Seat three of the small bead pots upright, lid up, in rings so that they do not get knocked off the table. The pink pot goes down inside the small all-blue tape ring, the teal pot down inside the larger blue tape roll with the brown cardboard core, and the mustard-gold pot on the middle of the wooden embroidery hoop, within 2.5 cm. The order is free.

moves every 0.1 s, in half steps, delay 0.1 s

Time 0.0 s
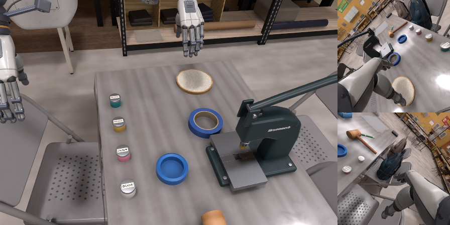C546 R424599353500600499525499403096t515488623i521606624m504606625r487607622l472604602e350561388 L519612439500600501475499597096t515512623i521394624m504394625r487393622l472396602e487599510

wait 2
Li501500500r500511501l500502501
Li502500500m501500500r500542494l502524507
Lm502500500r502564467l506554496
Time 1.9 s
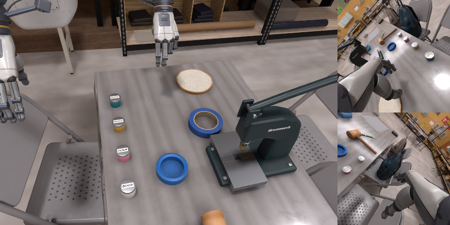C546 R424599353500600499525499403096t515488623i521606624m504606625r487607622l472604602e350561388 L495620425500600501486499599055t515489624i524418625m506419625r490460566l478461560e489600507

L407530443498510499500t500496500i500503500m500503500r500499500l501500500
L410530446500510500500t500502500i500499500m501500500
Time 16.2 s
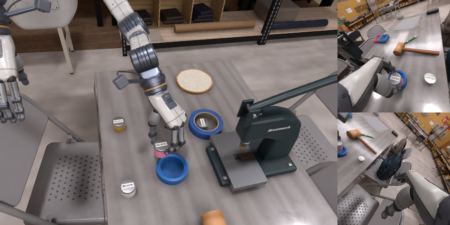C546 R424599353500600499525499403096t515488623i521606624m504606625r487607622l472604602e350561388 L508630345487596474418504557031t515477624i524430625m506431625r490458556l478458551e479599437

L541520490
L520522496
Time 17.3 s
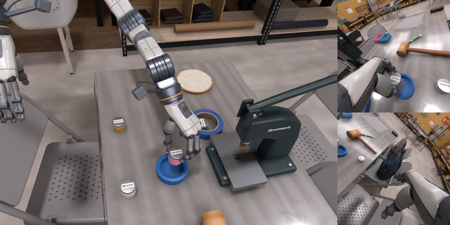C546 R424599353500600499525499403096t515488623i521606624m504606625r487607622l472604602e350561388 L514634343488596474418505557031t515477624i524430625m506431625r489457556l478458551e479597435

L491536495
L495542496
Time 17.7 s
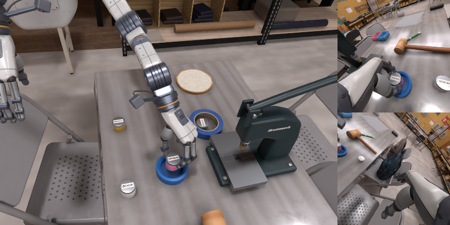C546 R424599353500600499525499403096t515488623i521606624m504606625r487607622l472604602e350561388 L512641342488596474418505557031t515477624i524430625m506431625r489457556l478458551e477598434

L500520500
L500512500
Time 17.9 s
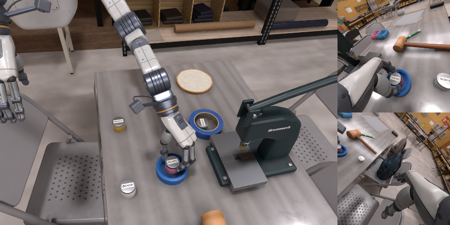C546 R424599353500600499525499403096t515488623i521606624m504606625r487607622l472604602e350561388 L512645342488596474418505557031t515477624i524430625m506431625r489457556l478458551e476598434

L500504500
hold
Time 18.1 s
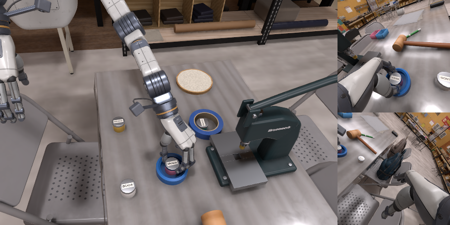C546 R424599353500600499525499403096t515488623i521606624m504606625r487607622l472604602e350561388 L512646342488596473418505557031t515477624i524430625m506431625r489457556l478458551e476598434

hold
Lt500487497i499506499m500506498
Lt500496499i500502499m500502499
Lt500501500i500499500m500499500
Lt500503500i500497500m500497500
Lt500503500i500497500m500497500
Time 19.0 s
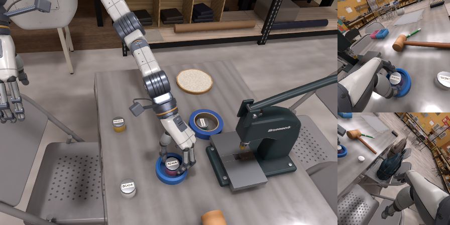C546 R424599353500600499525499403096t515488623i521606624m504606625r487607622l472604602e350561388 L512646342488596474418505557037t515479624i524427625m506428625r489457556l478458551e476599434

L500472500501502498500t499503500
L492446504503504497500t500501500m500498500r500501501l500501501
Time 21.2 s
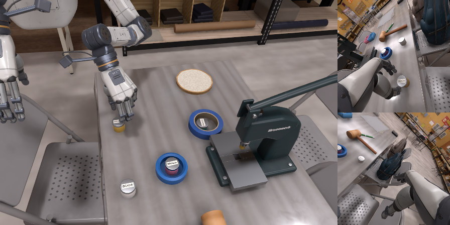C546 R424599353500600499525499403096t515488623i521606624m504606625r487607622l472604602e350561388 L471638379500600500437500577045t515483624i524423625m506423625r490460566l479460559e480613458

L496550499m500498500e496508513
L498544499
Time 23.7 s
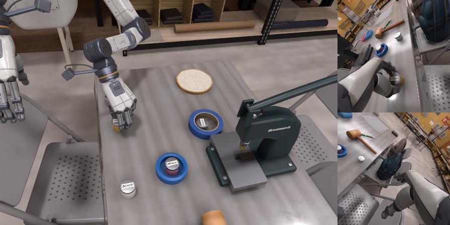C546 R424599353500600499525499403096t515488623i521606624m504606625r487607622l472604602e350561388 L470646379500600500437500577031t515477625i523430625m506432626r490460561l479460555e479615460

L526428525
L546436546t501487497r500499497l500499498
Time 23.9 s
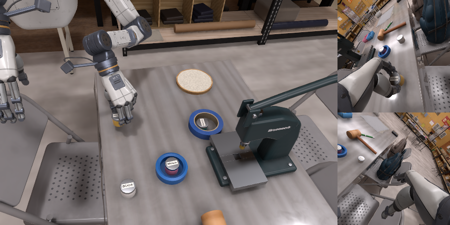C546 R424599353500600499525499403096t515488623i521606624m504606625r487607622l472604602e350561388 L471639380500600500436500577031t515477625i523430625m506432626r490460560l479460554e480614459

L566456563t501485496i500507498m500508497l500499498
L575478573t501483496i499508498r500499498
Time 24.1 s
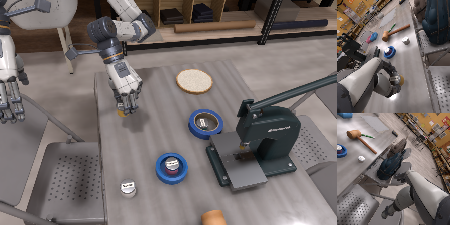C546 R424599353501600499525499403096t515488623i521606624m504606625r487607622l472604602e350561388 L476632385500600499436501577031t515477625i523430625m506432626r490459558l478459553e484611462

L580494576m500509497l500499499
L580498576r500499499
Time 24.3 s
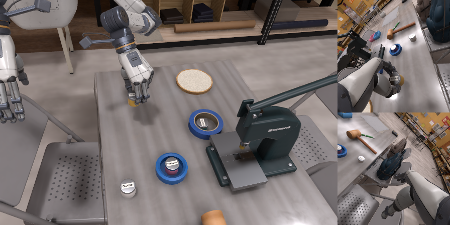C546 R424599353501600499525499403096t515488623i521606624m504606625r487607622l472604602e350561388 L484629392500600500436500577031t515477624i524430625m506432625r490459557l478459552e489608471

L580498576r500499499
L578498576
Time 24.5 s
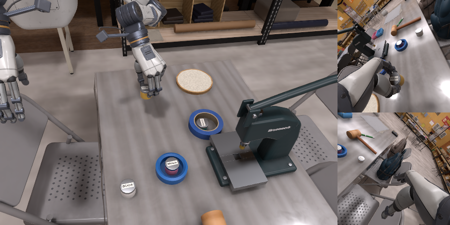C546 R424599353501600499525499403096t515488623i521606624m504606625r487607622l472604602e350561388 L495629403500600500437500577031t515477624i523430625m506432625r490458556l478458551e494602488

L578498576500500500500
L578498576
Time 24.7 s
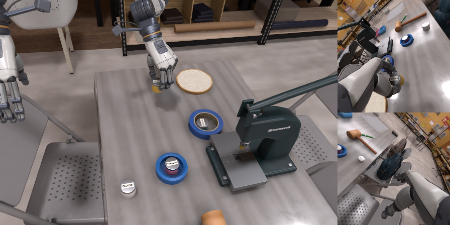C546 R424599353501600499525499403096t515488623i521606624m504606625r487607622l472604602e350561388 L502629409500600500437500577031t515477624i523430625m506432625r490458556l478458551e494600493

L582500579
L582500577
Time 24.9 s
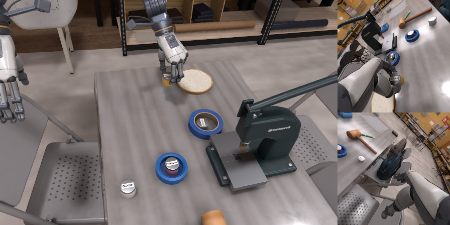C546 R424599353501600499525499403096t515488623i521606624m504606625r487607622l472604602e350561388 L510629417499600500437500577031t515477624i523430625m506432625r490458556l478458551e491599502

L580500576
L575504573
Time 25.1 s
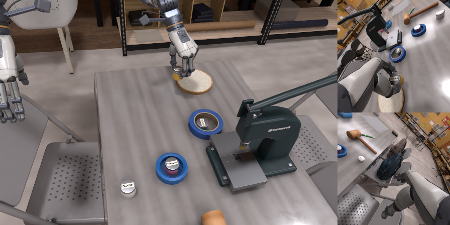C546 R424599353501600499525499403096t515488623i521606624m504606625r487607622l472604602e350561388 L519629426499600500437500577031t515477624i523430625m506432625r490458556l478458551e488600507

L568512564
L553522551
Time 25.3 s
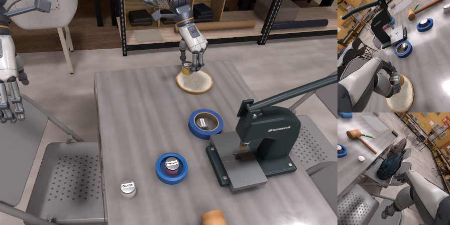C546 R424599353501600499525499403096t515488623i521606624m504606625r487607622l472604602e350561388 L528629434499600500436500577031t515477624i523430625m506432625r490458556l478458551e485601511

L533528534
L514528515
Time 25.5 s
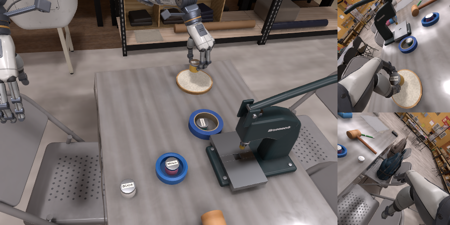C546 R424599353501600499525499403096t515488623i521606624m504606625r487607622l472604602e350561388 L534632440499600500437499577031t515477624i523430625m506432625r490458556l478458551e484601512

L503520503
L500508500t500483496
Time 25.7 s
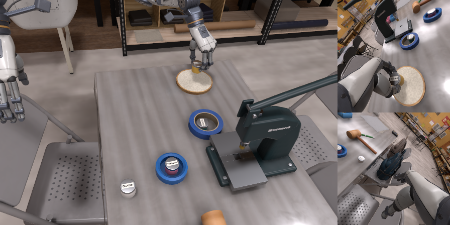C546 R424599353501600499525499403096t515488623i521606624m504606625r487607622l472604602e350561388 L536635442499600500437499577031t515477624i523430625m506432625r490458556l478458551e483602513

hold
hold
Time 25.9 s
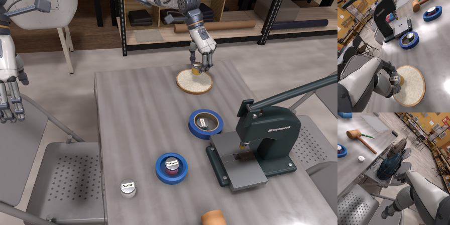C546 R424599353500600499525499403096t515488623i521606624m504606625r487607622l472604602e350561388 L536636442500600500436499577031t515477624i523430625m506432625r490458556l478458551e483602513

L498510499
L496520499
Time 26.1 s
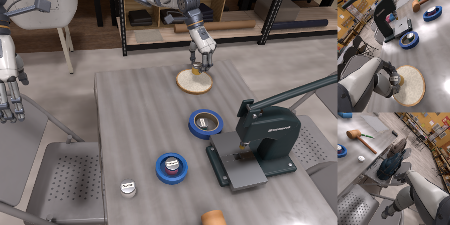C546 R424599353500600499525499403096t515488623i521606624m504606625r487607622l472604602e350561388 L536636442500600500436499577031t514477624i523430625m506432625r490458556l478458551e483602513

L496528499
L498530499
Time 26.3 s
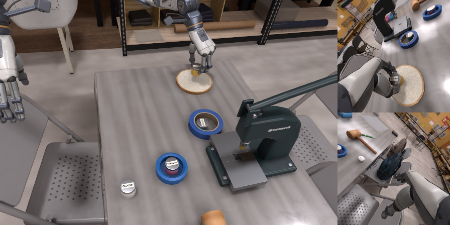C546 R424599353500600499525499403096t515488623i521606624m504606625r487607622l472604602e350561388 L535639441500600501436499577031t514477624i523430625m506432625r490458556l478458551e481604513

L500530500
L500524500
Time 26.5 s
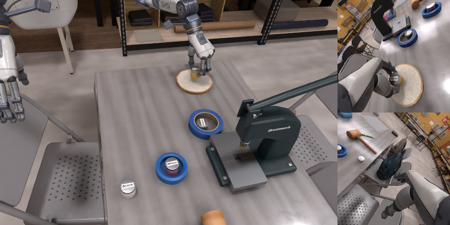C546 R424599353500600499525499403096t515488623i521606624m504606625r487607622l472604602e350561388 L535642441500600501437499577031t514477624i523430625m506432625r490458556l478458551e481605513

L500516500
L501508498
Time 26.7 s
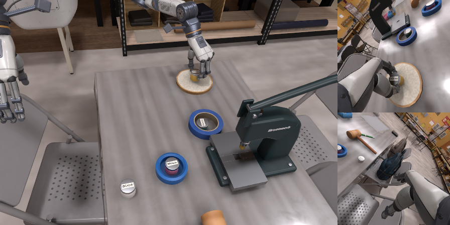C546 R424599353500600499525499403096t515488623i521606624m504606625r487607622l472604602e350561388 L535645441500600501436499577031t514477624i523430625m506432625r490458556l478458551e480605512

L500504500
hold
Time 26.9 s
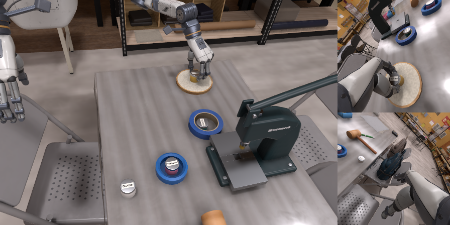C546 R424599353500600499525499403096t515488623i521606624m504606625r487607622l472604602e350561388 L535645441500600500437499577031t514477624i523430625m506432625r490458556l478458551e480605512

hold
hold
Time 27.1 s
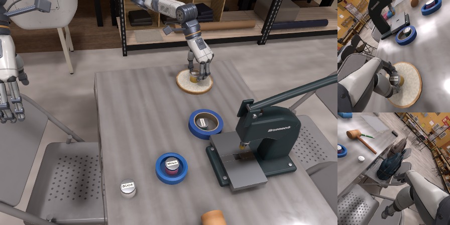C546 R424599353500600499525499403096t515488623i521606624m504606625r487607622l472604602e350561388 L535646441500600500436499577031t514477624i523430625m506432625r490458556l478458551e480605512

Lt501491498i500504499m500505498
Lt501500500i500501500m500501500
Lt500502500i500498500m500498500
Lt500504500i500496500m500496500
Lt500506500i500492500m500490500r500501502l500501501
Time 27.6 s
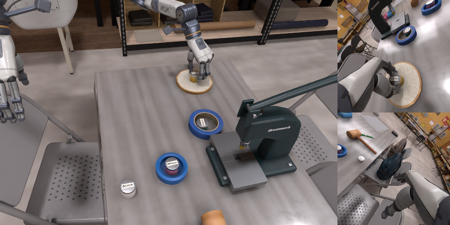C546 R424599353500600499525499403096t515488623i521606624m504606625r487607622l472604602e350561388 L535645441500600500436499577033t514479624i524430625m506431626r490458556l478458551e480605512

Lt500506500r500503503l501502505
Lt501503500i500497500m500495500r500502506l500501503
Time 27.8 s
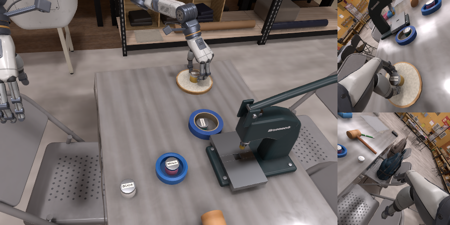C546 R424599353500600499525499403096t515488623i521606624m504606625r487607622l472604602e350561388 L535646441500600500436499577043t514482624i524424625m506425626r490458557l478459552e480605512

Lr500501504l501502506
L500494500r500500503
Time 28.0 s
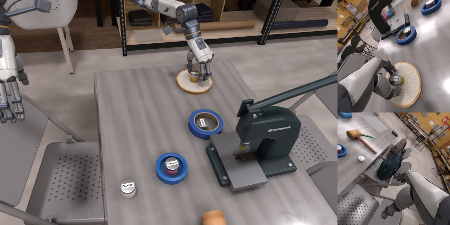C546 R424599353500600499525499403096t515488623i521606624m504606625r487607622l472604602e350561388 L535646441500600500436499577047t514484624i524422625m506422626r490460559l478460555e480605512

L500484500r500500502e507490504
L500464500r500500502l500500502
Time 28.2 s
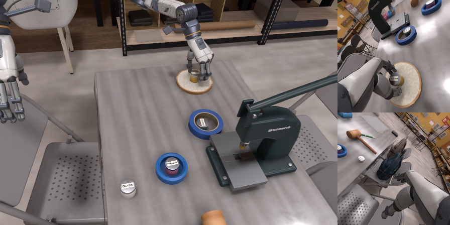C546 R424599353500600499525499403096t515488623i521606624m504606625r487607622l472604602e350561388 L535645441500600500436499577047t515484624i524423625m506422626r490460562l479461557e480605513

L498440499r500500502
L494424500r500500502
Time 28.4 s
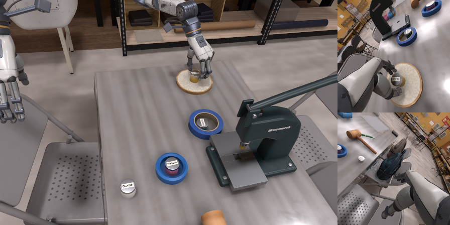C546 R424599353500600499525499403096t515488623i521606624m504606625r487607622l472604602e350561388 L535642441500600500436500577047t515484624i524423625m506422626r490460563l479461559e481604513

L486416504r500500502
L479422508
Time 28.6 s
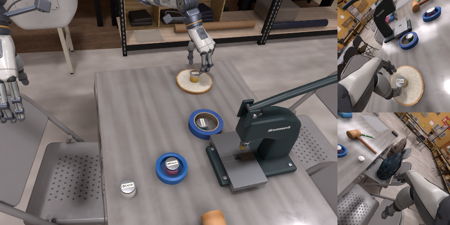C546 R424599353500600499525499403096t515488623i521606624m504606625r487607622l472604602e350561388 L534633441500600500436500577047t515484624i524423625m506422626r490460564l478461559e483601513

L474438510
L474458510
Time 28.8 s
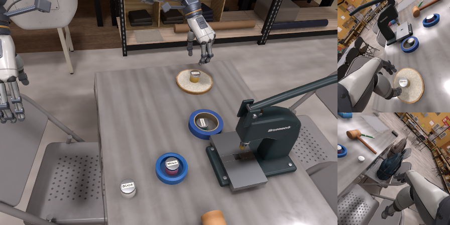C546 R424599353500600499525499403096t515488623i521606624m504606625r487607622l472604602e350561388 L532625442500600500436500577047t515484624i524423625m506422626r490460565l478461559e484600514

L479476508
L486488504
